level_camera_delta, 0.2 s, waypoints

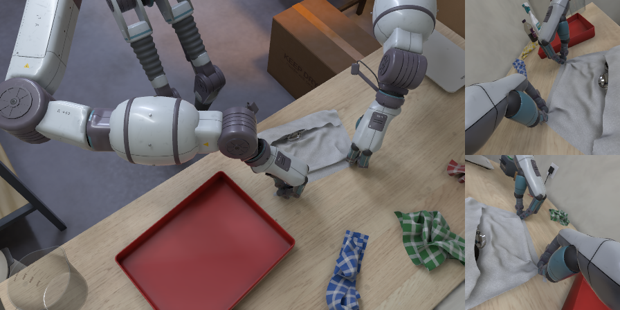R 127 921 440, 0 100 0, 94 0 -33, 0, tips 21 57 152, 29 68 154, 6 55 152. L 322 920 530, 0 100 0, 37 0 93, 0, tips 22 -52 154, 30 -68 155, 4 -60 154. Base. Camera 1790, 0 87 50, 100 0 0

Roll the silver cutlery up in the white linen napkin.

R500502499500500501500t505528486i500480491m501494497 L501503500500500500500t504465484i499522491m503510495 B500500500
